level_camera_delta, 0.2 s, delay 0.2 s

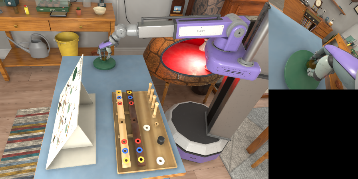R -151 675 1063, 0 100 0, -99 0 11, 24, tips 15 27 122, 24 66 123, 6 66 123, -8 28 68, -16 30 59. Camera 730, 5 67 74, 100 -8 0

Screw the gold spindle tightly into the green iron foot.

R500499500501514501486t502517495i498491498m500491497r500501495l500501498
